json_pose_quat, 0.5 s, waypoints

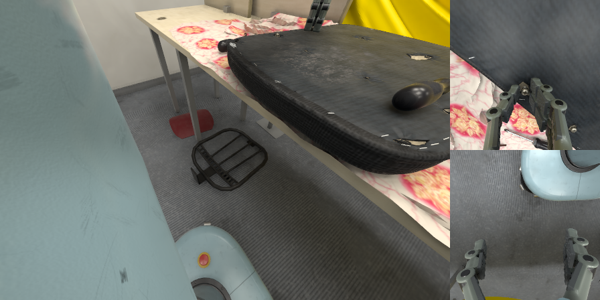R 217 -241 589, 0 0 -100, 0 100 0, 104. L 677 402 819, 1 0 -100, -85 -52 -1, 17. Camera 123 63 944, 35 52 -78, 83 -55 0
{"right": {"position": [0.217, -0.241, 0.589], "rotation": [0.000, 0.000, 1.000, 0.000], "gripper": 0.104}, "left": {"position": [0.677, 0.402, 0.819], "rotation": [0.002, -0.873, 0.488, -0.004], "gripper": 0.017}}

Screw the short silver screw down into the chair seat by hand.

{"left": {"position": [0.677, 0.402, 0.817], "rotation": [0.002, -0.992, 0.126, -0.005], "gripper": 0.009}}
